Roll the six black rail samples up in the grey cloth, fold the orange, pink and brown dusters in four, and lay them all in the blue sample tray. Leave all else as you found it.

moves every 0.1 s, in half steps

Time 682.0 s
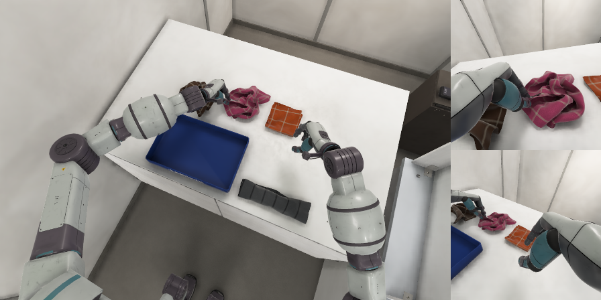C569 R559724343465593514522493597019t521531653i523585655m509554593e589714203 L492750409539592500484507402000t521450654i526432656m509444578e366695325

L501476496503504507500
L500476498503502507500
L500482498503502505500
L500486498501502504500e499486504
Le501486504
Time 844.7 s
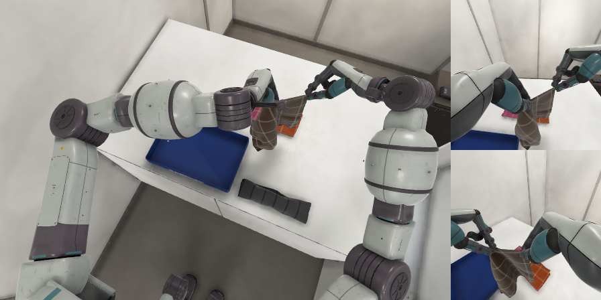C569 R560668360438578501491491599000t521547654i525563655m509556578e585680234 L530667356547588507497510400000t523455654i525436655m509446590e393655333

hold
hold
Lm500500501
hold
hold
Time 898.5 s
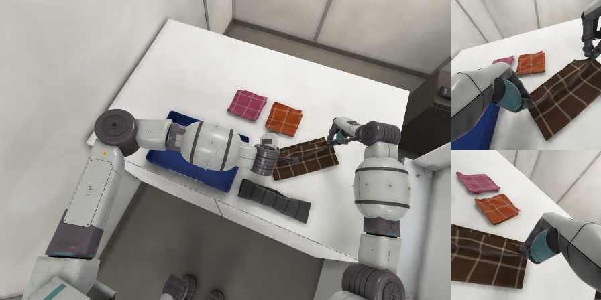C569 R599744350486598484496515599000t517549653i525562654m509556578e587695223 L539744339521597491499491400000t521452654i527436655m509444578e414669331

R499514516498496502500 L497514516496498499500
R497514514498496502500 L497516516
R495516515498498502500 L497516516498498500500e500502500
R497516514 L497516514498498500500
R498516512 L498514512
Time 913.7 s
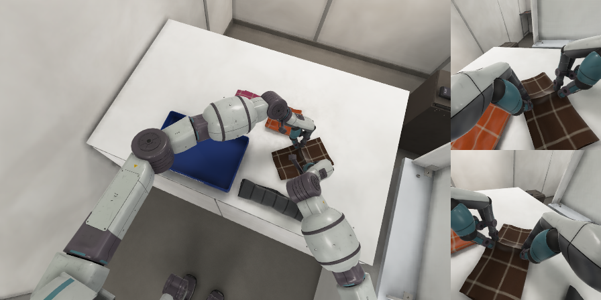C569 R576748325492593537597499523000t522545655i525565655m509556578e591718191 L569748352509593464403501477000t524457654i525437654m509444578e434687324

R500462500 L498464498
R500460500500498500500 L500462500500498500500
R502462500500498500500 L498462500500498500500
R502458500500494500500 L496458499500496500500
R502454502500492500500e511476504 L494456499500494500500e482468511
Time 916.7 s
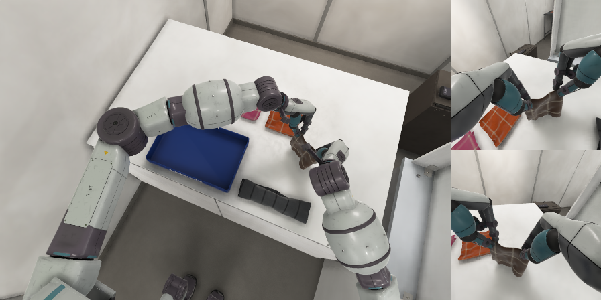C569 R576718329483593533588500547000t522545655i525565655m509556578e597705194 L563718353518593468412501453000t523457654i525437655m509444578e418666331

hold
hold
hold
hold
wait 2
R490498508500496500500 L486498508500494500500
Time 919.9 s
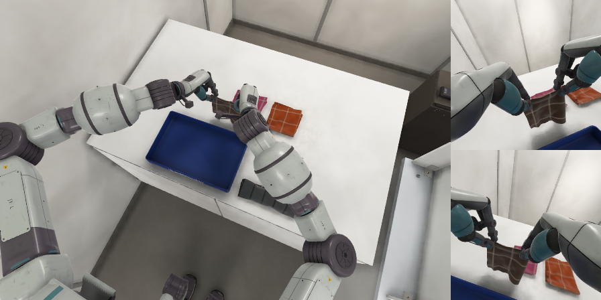C569 R505714382475590535540477589000t522545655i528563655m509556578e566706244 L480714394543590505460524412000t523456654i525436655m509444578e341662320

R482500511t501519494i501487495 L478502510502496500500
R493502503t500517495i498489496
Lt500486496i502514495
R502500500 L500500500500500500500t500487496i502512495
hold
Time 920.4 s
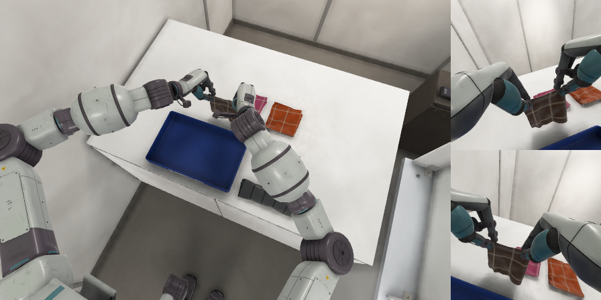C569 R503714383475590536540476589000t519546655i525564655m509556578e564706246 L478714395543590506461525411000t523456654i525436655m509444578e339663320

hold
Rt504518495i503486495 L500500500t500487496i503514495
Rt504520494i503484494 Lt500485495i503517494
Rt504522493i503482493 Lt500483495i503519493
Rt503516495i501487495 Lt499488496i501513495
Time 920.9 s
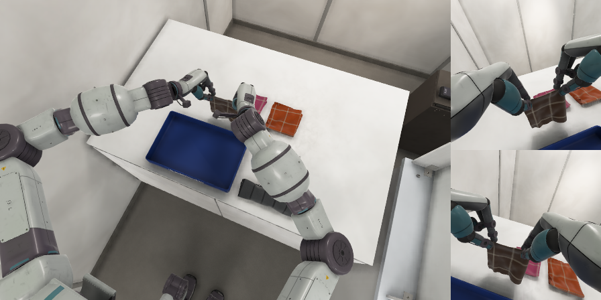C569 R504714383475590536540476589000t519547654i526565655m509556578e564706246 L478714395543590506461525411000t523456654i525436655m509444578e339663319

hold
hold
Rt504516495i503485495 Lt500487496i502514495
Rt504518494i503483494 Lt500485495i503516494
hold
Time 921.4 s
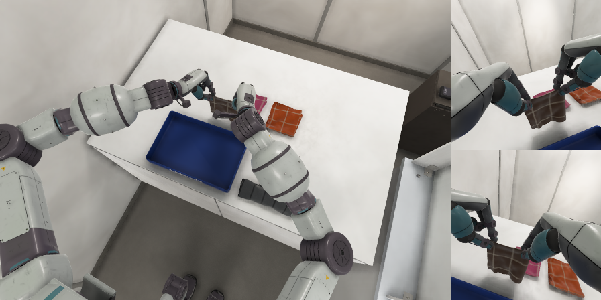C569 R503714383475590536540476589000t519547654i526565655m509556578e564706246 L478714395543590506461525411000t523456654i525436655m509444578e339663319

Rt503516495i501487495 Lt500487497i502513496
hold
hold
Lt500486496
R498500502 L495500503t500487496 B500499500
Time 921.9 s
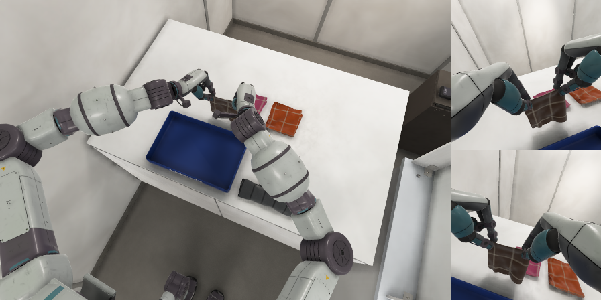C569 R503714383475590536540476589000t519547654i525566655m509556578e564706246 L478714395543590506461525411000t523457654i525437655m509444578e339663319

R493500505 L493500505 B499496500
R491500506 L488500508t500485495i502513495 B499494500
R488498508 L486500510t500487496i502512496 B499491500
R486498512 L484498511 B498490500
R481500515t504517495i503484495 L481500515t500484495i502512495 B498488500
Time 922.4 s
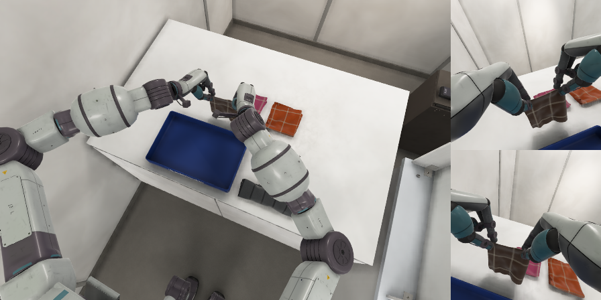C569 R503714383475590536540476589000t519547654i525566655m509556578e565706246 L478714395543590506461525411000t523457654i525438654m509444578e341663317

R479500516t504519494i503482494e485490516 L477500516t500482494i503515494e491492494 B498486500
R474498518t504520494i503481493 L474500518i503516494 B498485500
R476500518t504516495i502486495 L476498520t500486496i502511496 B497484500
R474502518t504518495i503486495 L474500520 B497484500
R474500520t504517495i502488496 L472498519 B497483500
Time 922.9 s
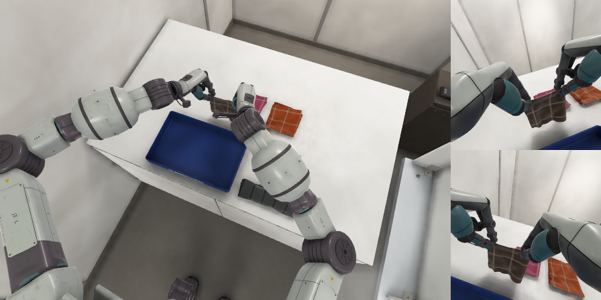C569 R503714383475590536540476589000t519546655i526563655m509556578e566705246 L478714395543590506461525411000t523458654i526438654m509444578e344662311

R472498519 L472500519 B497484500
R474500518 L474500520 B497484500
R477498516 L476500518 B498485500
R479500516 L479500516 B498487500
R483500515 L481500515 B498489500
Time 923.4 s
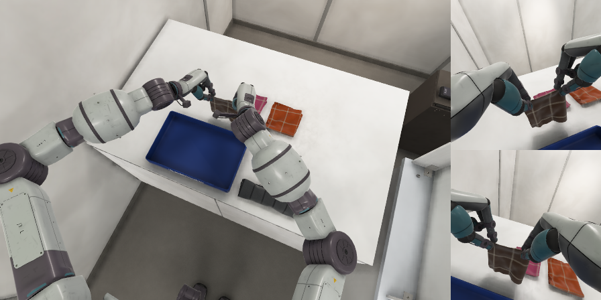C569 R504714383475590536540476589000t519546655i525564655m509556578e566704246 L478714395543590506461525411000t523458654i526438654m509444578e348662304

R483500513 L483500513 B498490500
R484498509 L486500510e496492497 B499492500
R491500506 L491500506 B499494500
hold
hold
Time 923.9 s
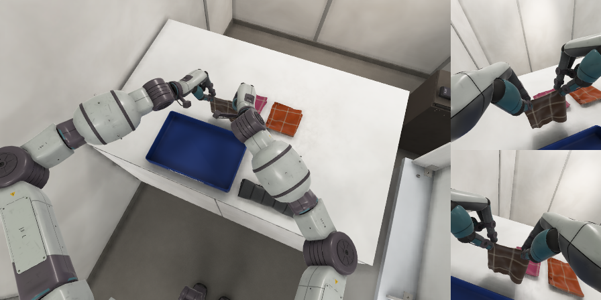C569 R504714383475590536540476589000t519546655i525564655m509556578e566703245 L478714394543590506461525411000t523458654i526438654m509444578e350661302

L498500502
hold
hold
hold
hold
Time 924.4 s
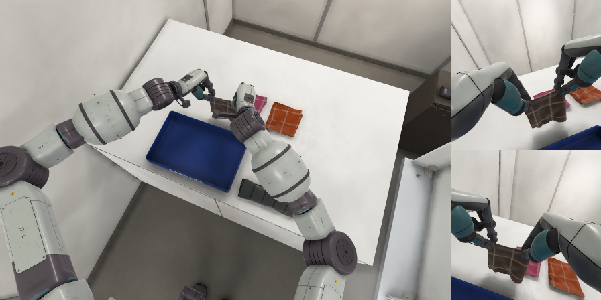C569 R503714383475590536540476589000t519546655i525564655m509556578e566704246 L478714395543590506461525411000t523458654i526438654m509444578e350661302

R500500500
hold
hold
hold
hold
hold
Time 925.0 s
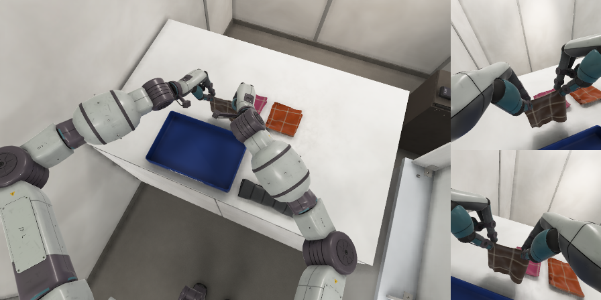C569 R503714383475590536540476589000t519546655i525564655m509556578e566704245 L478714395543590506461525411000t523458654i526438654m509444578e350661302

hold
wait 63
R492504501 L492504501
R482508501 L482508501
R469514502502498498500 L469514502502500498500
R461518503504498499500 L463518501
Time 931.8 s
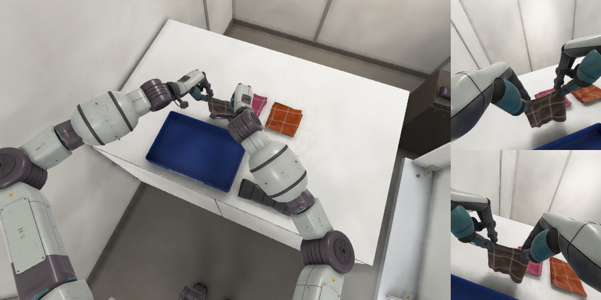C569 R500715384475590536539475589000t519546655i525564655m509556578e564705246 L475715395544590507461525411000t523458654i526438654m509444578e348662300

R460524499504500499500 L460524497502500498500
R463524493504500499500 L463524491502500498500
R468522484 L468522484504500499500
R473518479504498499500e501514492 L476518477
R480518474 L481516472502500498500
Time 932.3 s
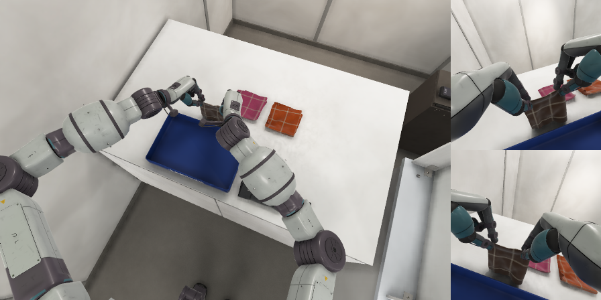C569 R491721381476589539538472588000t519546655i525564655m509556578e560710246 L466721392545589509462528412000t523458654i526438654m509444578e341664295

R483516470502500498500 L485516471502500498500
R487518469 L487518469502500498500
R487518469502500498500 L487518471
R489520472 L487518471
R489520473 L489520472500500500500
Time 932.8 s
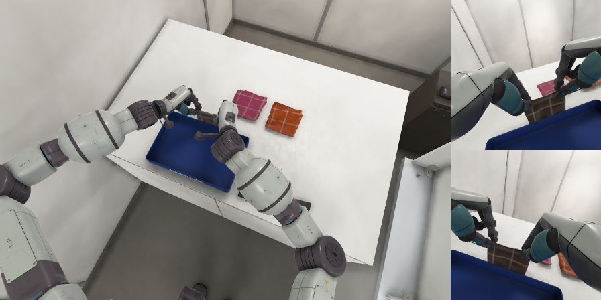C569 R488726374477588541538469587000t519546655i525564655m509556578e562715242 L462725385545588511462530412000t523458654i526438654m509444578e335666290

R488518475 L491522474
R488522475e506514487 L490522476
R490522476e506514487 L490522478500500498500
R492522478e505514487 L490520478
R492522478e503518486 L490522478
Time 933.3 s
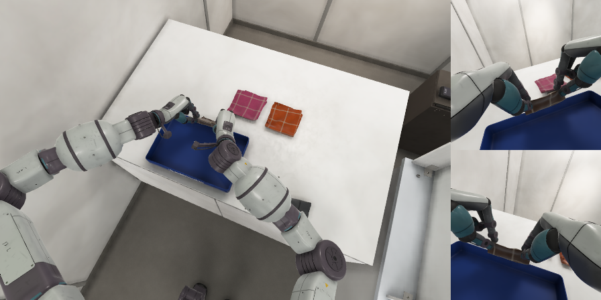C569 R485731368477588541538469587000t519546655i525564655m509556578e563719238 L460731379546588511462531413000t523458654i526438654m509444578e331668287

R490522478e502516488 L490522478
R490524478e502518488 L490524478
R490522480e502516488 L492524478
R490522478e502516488 L492522478
R492522478e500516488 L492522478500500502500
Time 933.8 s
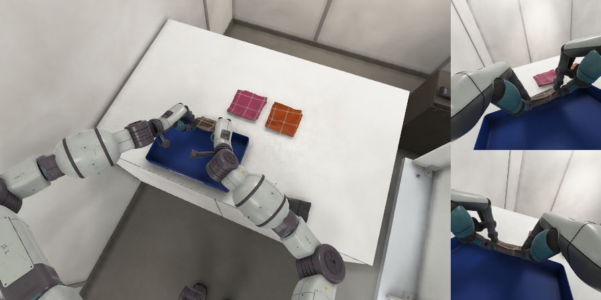C569 R483736362477588541538469587000t519546655i525564655m509556578e563724235 L457736373546588511462531413000t523458654i526438654m509444578e328670284

R491520480e500514488 L492520478
R491518480 L491518480
R491518480498500502500 L491518482498500500500
R491520480 L491518482
R493518482 L491518480498500502500
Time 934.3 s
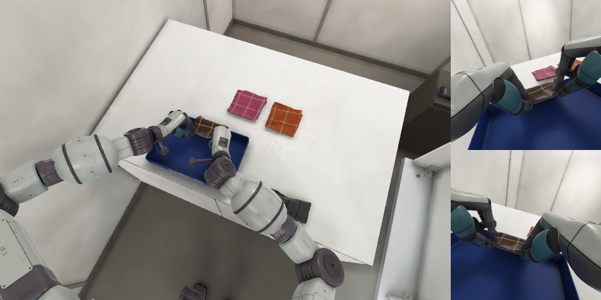C569 R480741357476588540538470588000t519546655i525564655m509556578e563728232 L455741368546588511462530412000t523458654i526438654m509444578e326671281

R493518480498500500500 L491518480498500502500
R493518480 L491516480
R491518480498500502500 L491518480
R490518480e501508492 L491520480498500502500
R491516482498500500500 L493518480
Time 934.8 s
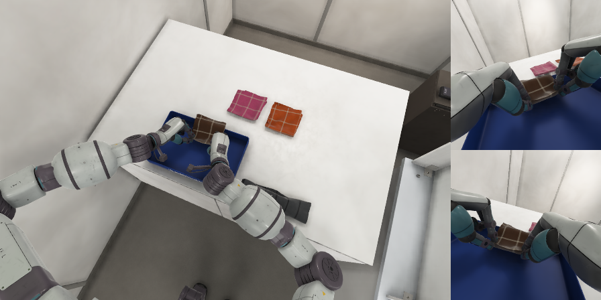C569 R478746352476589539538472588000t519546655i525564655m509556578e563731229 L453746363545589510462529412000t523458654i526438654m509444578e324671279

R495514485498500500500 L495516485
R496512489 L494512489498500500500
hold
hold
L500500500
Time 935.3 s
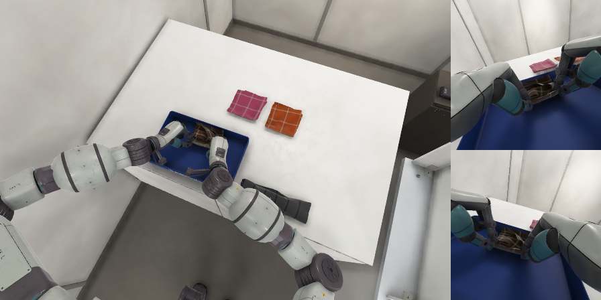C569 R477748350476589539538472588000t519546655i525564655m509556578e563732228 L452748361545589509462528412000t523458654i526438654m509444578e323671278

hold
hold
hold
hold
hold
R500494502 L502494502
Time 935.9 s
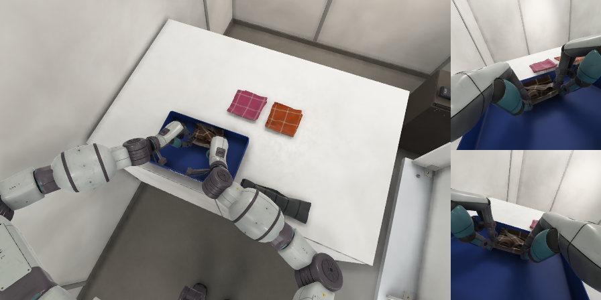C569 R477748350476589538538472588000t519546655i525564655m509556578e563732228 L452748361545589509462527412000t523458654i526438654m509444578e323671278

R501486504 L503486505
R503478507 L503476507
R504472509 L502472509
R504468509 L504470509
R504468511e505478515 L504468511e503486505
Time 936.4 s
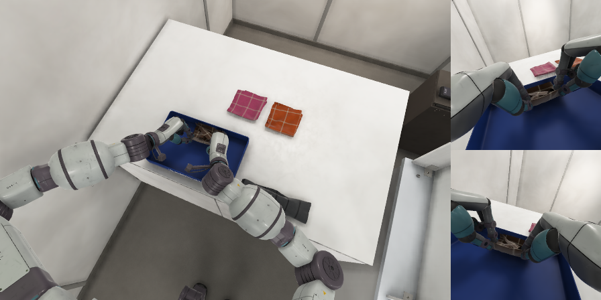C569 R478742351476589538538472588000t519546655i525564655m509556578e563730230 L453742363545589509462528412000t523458654i526438654m509444578e323670278

R504470511 L506468511
R506468511 L504468511
R506468511 L504472511
R506468511 L504468513
R504470511 L506468511
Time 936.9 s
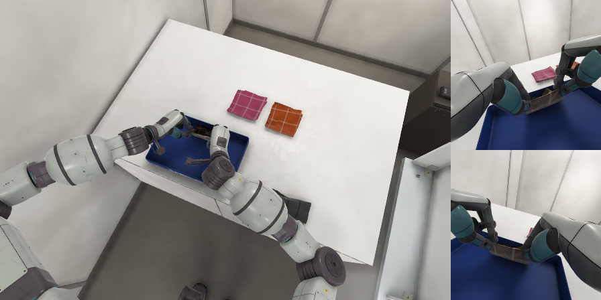C569 R479734354476589538538472588000t519546655i525564655m509556578e564725234 L454734366545589509462528412000t523458654i526438654m509444578e324668279

R506470511 L506470511
R506468513e503478515 L506470513
R506470513e503478515 L504470513
R504476511e502482511 L504474509
R503482507 L505480507
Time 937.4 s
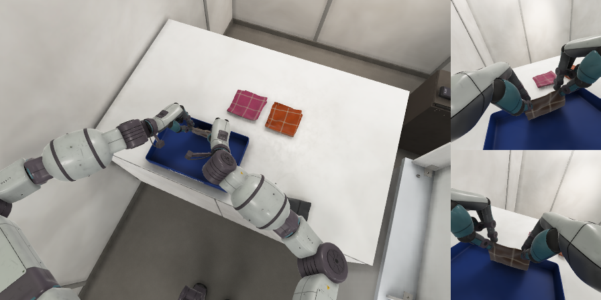C569 R481727357476589538538472588000t519546655i525564655m509556578e564721237 L455727368545589509462527412000t523458654i526438654m509444578e324666280

hold
hold
R500500500
hold
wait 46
R499504496 L499504496
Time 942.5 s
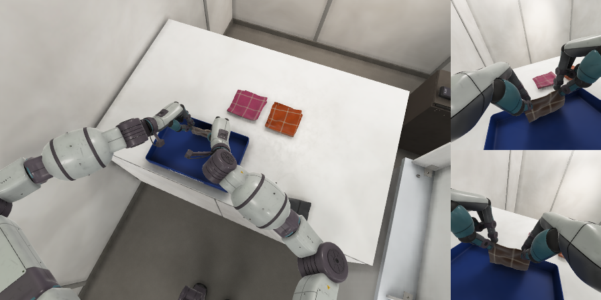C569 R481726357476589538538472588000t519546655i525564655m509556578e564720237 L455726369545589509462528412000t523458654i526438654m509444578e325666280

R495508493 L495508493
R494514487 L494514487
R493516484 L493516484
R493520482 L493518482
R493520482 L491518482
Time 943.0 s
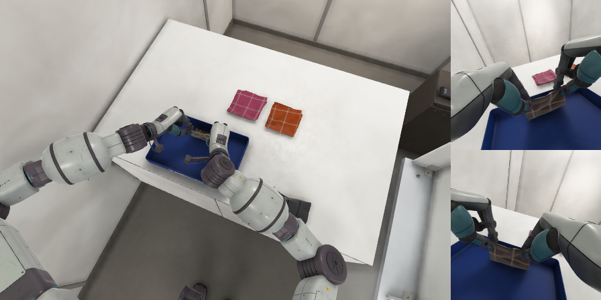C569 R479730354476589538538472588000t519546655i525564655m509556578e564723235 L454730365545589509462528412000t523458654i526438654m509444578e323667279

R493522482 L491520482
R493520482 L493520482
R493520482e504508491 L493520484
R493522482 L493522482
R493522484 L493522484
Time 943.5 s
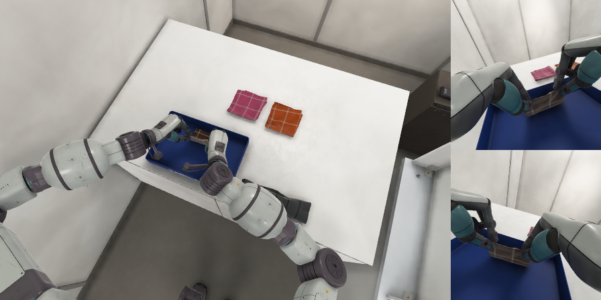C569 R477735349476589539538472588000t519546655i525564655m509556578e565726232 L452735361545589509462528412000t523458654i526438654m509444578e321667276

R493522484498500502500 L493522484
R493520484 L493522484498500502500
R495522485 L493520484
R495522485498500500500 L495522485
R495522485 L493522484
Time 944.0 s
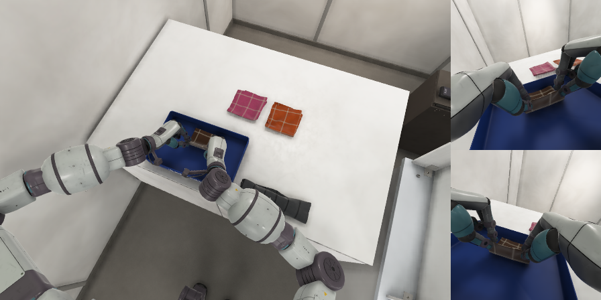C569 R476741345475589537539474588000t519546655i525564655m509556578e564730229 L450741357544589508462527411000t523458654i526438654m509444578e320668275

R492522486 L495524485498500500500
R492524486498500502500e501508492 L494522487
R494524487 L494524487498502502500
R496524489498500502500 L494524489498502502500
R496524489496500501500 L496524489496500501500
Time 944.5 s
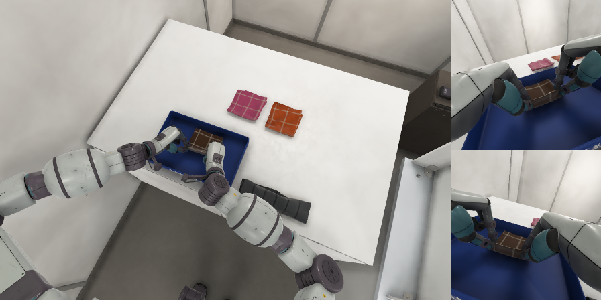C569 R474747342474590536539476589000t519546655i525564655m509556578e564733227 L449747353544590506461525411000t523458654i526438654m509444578e319669274

R496524491 L496524491496500501500
R497520493 L498520491
R499516496498500502500 L499516494498500502500
hold
R500502498 L500502500
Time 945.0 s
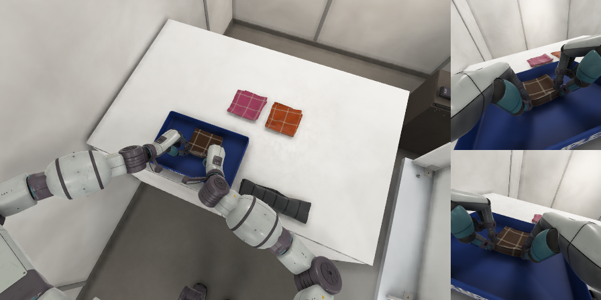C569 R473751341474590534539478589000t519546655i525564655m509556578e563735225 L448750352543590504461522411000t523458654i526438654m509444578e319670274

hold
hold
R498504500 L498504500
R498506498498500500500 L498506498498500502500
R498508498496500501500 L498508498495500503500
R498508498493500503500 L501508496493500503500
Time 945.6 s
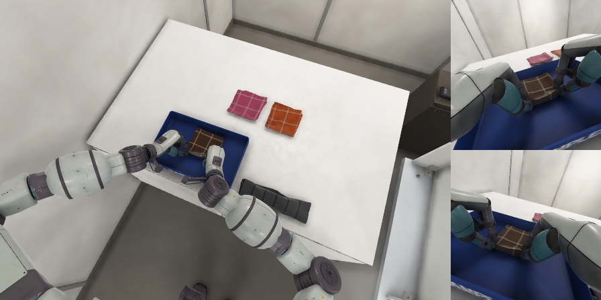C569 R473752340473591532539480590000t519546655i525564655m509556578e563735225 L448752351542591502461520410000t523458654i526438654m509444578e320670274

R498510498493500503500 L499510496
L498508498496500501500
R500502498
hold
R500502500
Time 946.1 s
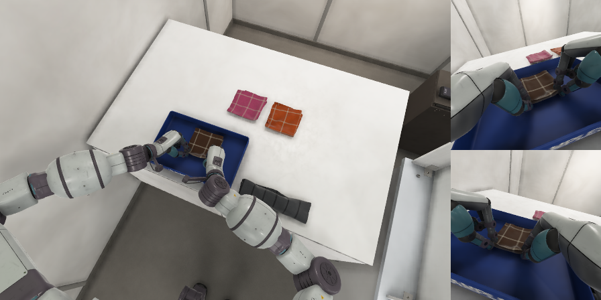C569 R473753339472591530539482590000t519546655i525564655m509556578e563735225 L448753351541591500461518410000t523458654i526438654m509444578e320670275

Re506494503
Lt500485496
Lt500482495i502514495
Lt500480494i502516494
Li502517493
R500500500498500500500t504510497i501494498m500499504 Lt500487495i502509496m500501503
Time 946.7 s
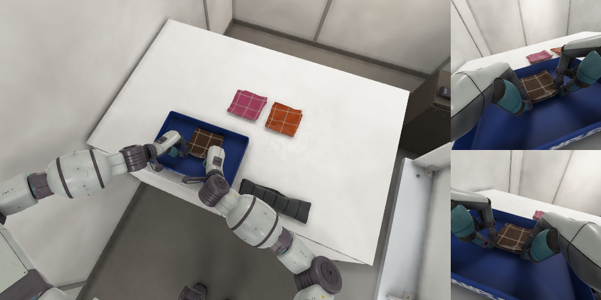C569 R473753340472591530539482590000t519546655i525564655m509556578e563735226 L448753351541591500461518410000t523457654i527438654m509444578e320670274

Rt503498498i499507500m500499507 L498502500t498498498i497493500m500502509
R500500498t503491498i498516500m500497511 L498502498t499507499i492482501m500501508
R499500496500500502500t503490499i498519500m500500508 L498500498498500502500t501510500i496481500m500502510
R499500496t501490500i498514499m500500507 L499498496i496484500m500500507
R498500498t500496500i499505500m500500503 Lt500504500i498493500
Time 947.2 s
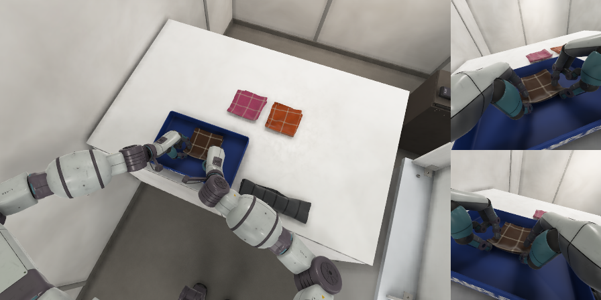C569 R472753339472591529539483590011t522537653i523581655m509555590e563735225 L447753350540591499461516410010t521464653i524420655m509447591e320670274

R498500498498500500500t500499500i500499500m500500503 L499500496i498499500
R498500498 Li500502500
R498500498
L500500498
Lt500499500
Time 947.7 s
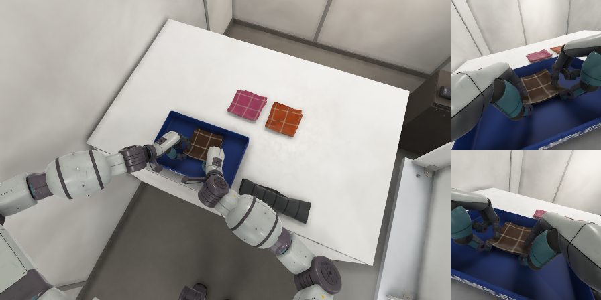C569 R472753338472591529539484590012t522535653i523580655m509555593e563735226 L447753349540592499461516410012t521465653i523419655m509446592e319669274

hold
hold
R500494500498500502500 L500496500498500502500
R500488500 L500488500
R502480500498500502500 L502480502498500502500
R502476502 L500474502496500501500e498488500
